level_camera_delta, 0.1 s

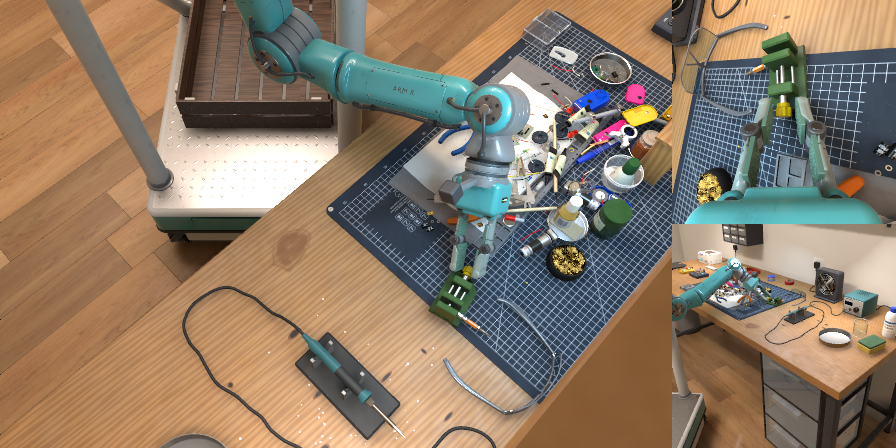R 193 826 348, -13 66 -74, -76 41 50, 24. Camera 858, -1 89 45, 100 1 0

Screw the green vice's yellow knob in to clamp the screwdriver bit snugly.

R504501497521500531500
